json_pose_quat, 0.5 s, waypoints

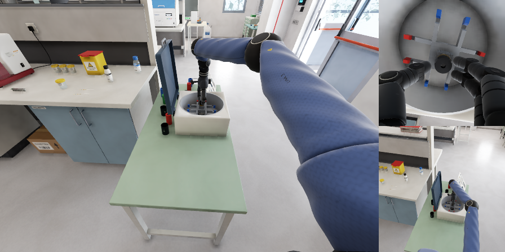R 1043 -288 186, 0 0 -100, 100 -10 0, 40, tips 0 -32 177, 15 31 178, -15 30 178. Base. Head -11 40. Camera 143 -21 739, 75 -14 -65, -19 -98 0
{"arm": {"position": [1.043, -0.288, 0.186], "rotation": [0.000, 0.740, 0.672, -0.003], "gripper": 0.040, "thumb": [0.000, -0.032, 0.177], "index": [0.015, 0.031, 0.178], "middle": [-0.015, 0.030, 0.178]}, "base": [0.000, 0.000, 0.000], "head": [-0.192, 0.698]}

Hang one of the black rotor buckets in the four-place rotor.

{"arm": {"position": [0.985, -0.259, 0.225], "rotation": [0.015, 0.738, 0.675, 0.007], "gripper": 0.061, "thumb": [0.000, -0.042, 0.177], "index": [0.015, 0.041, 0.178], "middle": [-0.015, 0.041, 0.178]}, "head": [-0.190, 0.698]}
